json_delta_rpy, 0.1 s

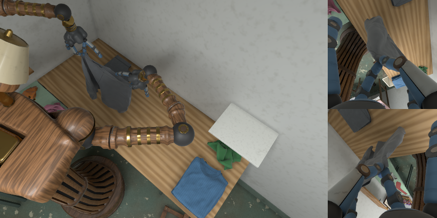R 589 -205 1305, 11 51 -85, -99 3 -11, 0, tips 0 -9 181, 129 0 171, 1 8 182, -115 0 177. L 587 115 1459, 5 -12 -99, 100 6 4, 0, tips 0 3 178, 116 0 177, -2 -15 176, -116 0 177. Base. Camera -144 -686 2520, 47 15 -87, 40 -91 6

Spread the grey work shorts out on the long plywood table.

{"right": {"position": {"x": -1.1, "y": 0.8, "z": 4.2}, "rotation": {"roll": -1.6, "pitch": 0.0, "yaw": -0.1}}, "left": {"position": {"x": -0.9, "y": 3.7, "z": -3.5}, "rotation": {"roll": -0.4, "pitch": 0.4, "yaw": 3.1}}}
